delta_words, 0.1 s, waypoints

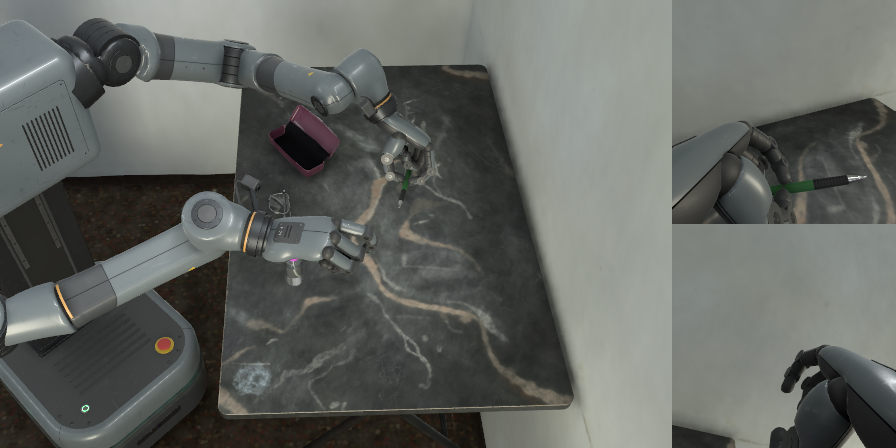R 37 849 642, 70 71 -2, 67 -68 -29, 23, tips 18 19 108, 26 74 109, 6 44 75, -13 40 66. L 140 986 922, -7 87 -49, -99 -11 -6, 0, tips 17 -34 108, 25 -54 109, 6 -44 66, -13 -41 59. Camera 1861, 1 77 64, 100 -1 0

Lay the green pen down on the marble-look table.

R left 1 up 4 near 4 tipaway 0 open 1t500499500i500499500m500500500r500500499 L right 11 down 10 away 29 tipaway 3 ccw 3 tipright 1t501496498i500504497m500500500r500500500
